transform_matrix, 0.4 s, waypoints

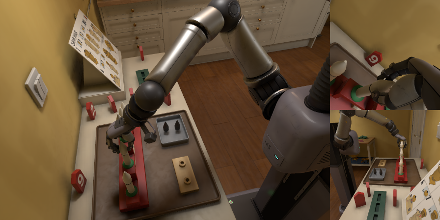R 546 -90 180, 0 0 -100, 99 -17 0, 17, tips 13 24 104, 20 54 105, 5 54 105, -8 34 55. Base. Camera 471 297 666, -10 -72 -68, -98 20 -6
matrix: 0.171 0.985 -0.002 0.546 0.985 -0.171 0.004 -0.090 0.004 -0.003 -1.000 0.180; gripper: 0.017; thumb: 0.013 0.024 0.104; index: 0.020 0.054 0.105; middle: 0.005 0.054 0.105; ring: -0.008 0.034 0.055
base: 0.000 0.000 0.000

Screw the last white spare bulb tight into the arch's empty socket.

matrix: 0.349 0.937 -0.002 0.546 0.937 -0.349 -0.001 -0.089 -0.002 -0.002 -1.000 0.177; gripper: 0.000; thumb: 0.016 0.050 0.094; index: 0.018 0.041 0.101; middle: 0.004 0.043 0.100; ring: -0.008 0.034 0.051
